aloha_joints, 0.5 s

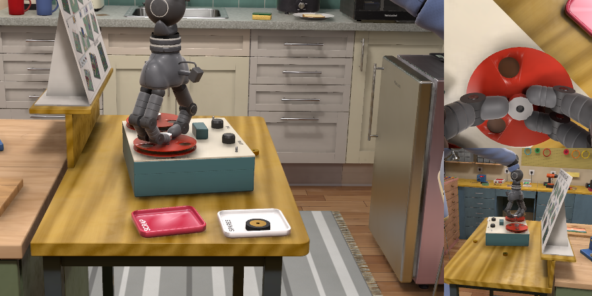R joints 120 12 -111 100 -71 26 115, 723 78 100, 0 0 -100, 46 89 0, 16, tips 0 -21 158, 15 18 160, -15 18 160. Torso joints 549. Base. Camera 355 1443 512, 18 -94 -29, -98 -19 2
[2.091, 0.202, -1.935, 1.739, -1.242, 0.457, 2.001, 0.11, 0.000, -0.021, 0.158, 0.015, 0.018, 0.160, -0.015, 0.018, 0.160, 0.549, 0.000, 0.000, 0.000]

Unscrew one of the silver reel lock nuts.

[2.170, 0.170, -2.048, 1.749, -1.114, 0.515, 1.024, 0.00, 0.000, -0.016, 0.156, 0.015, 0.013, 0.158, -0.015, 0.013, 0.158, 0.550, 0.000, 0.000, 0.000]
